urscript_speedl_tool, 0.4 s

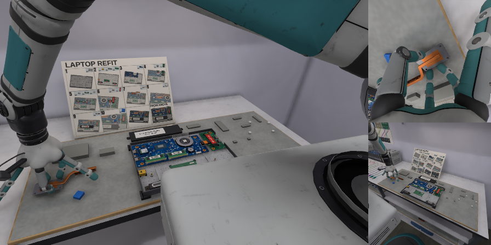R -351 468 413, 0 100 0, -38 0 93, 38, tips 0 -28 146, 113 -37 129, 15 22 147, -15 22 147, -113 -37 129. Base. Camera 501, 3 52 85, 100 -5 0

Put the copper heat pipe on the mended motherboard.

speedl(in_tool([0.000, 0.000, 0.000, 0.00, 0.00, 0.00]), a=5)
rq_move(222)
set_thumb([0.000, 0.021, -0.006])
set_index([-0.019, 0.006, 0.016])
set_middle([-0.013, -0.017, -0.005])
set_ring([0.013, -0.015, -0.004])
set_little([0.018, 0.006, 0.014])
set_base([0.000, 0.000, 0.000])
